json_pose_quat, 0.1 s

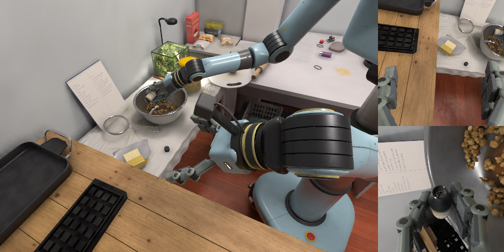R 618 -478 125, 76 -36 -54, -45 32 -83, 28. L 613 20 349, 53 -64 -56, -69 -71 16, 104. Camera 667 271 670, -18 -68 -71, -95 31 -5
{"right": {"position": [0.618, -0.478, 0.125], "rotation": [0.276, -0.435, 0.764, -0.390], "gripper": 0.028}, "left": {"position": [0.613, 0.020, 0.349], "rotation": [0.241, 0.830, -0.298, 0.405], "gripper": 0.104}}

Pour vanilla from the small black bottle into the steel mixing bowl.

{"right": {"position": [0.613, -0.474, 0.128], "rotation": [0.216, -0.545, 0.689, -0.427], "gripper": 0.000}, "left": {"position": [0.613, 0.021, 0.349]}}
